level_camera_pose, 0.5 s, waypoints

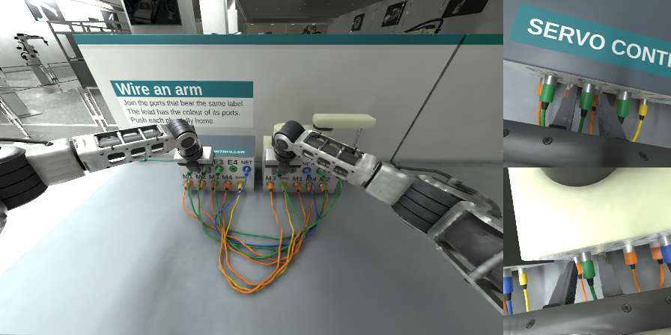R 101 373 485, 2 89 45, 100 -1 -2, 29. L -176 371 493, 2 89 46, 100 0 -4, 28. Base. Head 3 36. Camera 499, 0 59 81, 100 0 0
R525593371502589545600499498029 L456593373502589546600500496028 B500500500 E500500

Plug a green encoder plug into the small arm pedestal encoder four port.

R531582356503589545600499495029 L454584363502589546600500496028
